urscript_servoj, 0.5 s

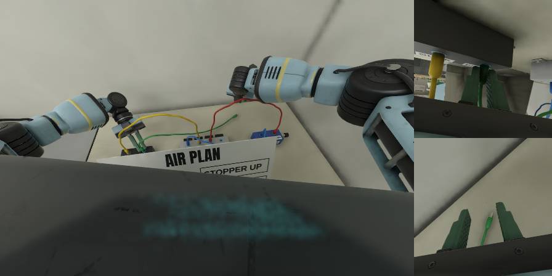R joints 102 12 -113 71 59 -63 -90, 650 -102 135, 59 -17 -79, -28 -96 0, 40. L joints 71 52 -82 71 123 -100 -128, 368 314 65, -62 -53 -59, 61 -79 6, 12. Torso joints 509. Base. Head 6 55. Camera 97 7 572, 56 6 -82, 10 -100 0
servoj([1.7798, 0.2075, -1.9723, 1.2415, 1.0265, -1.1082, -1.5688]) # right
rq_move(163) # right
servoj([1.2370, 0.9036, -1.4236, 1.2423, 2.1551, -1.7539, -2.2265]) # left
rq_move(227) # left
set_torso([0.509])
set_base([0.000, 0.000, 0.0000])
set_head([0.0973, 0.9676])

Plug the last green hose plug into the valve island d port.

servoj([1.7712, 0.2019, -1.9746, 1.2332, 1.0220, -1.1089, -1.5591]) # right
rq_move(156) # right
servoj([1.2427, 0.9057, -1.4190, 1.2415, 2.1574, -1.7649, -2.2220]) # left
rq_move(185) # left
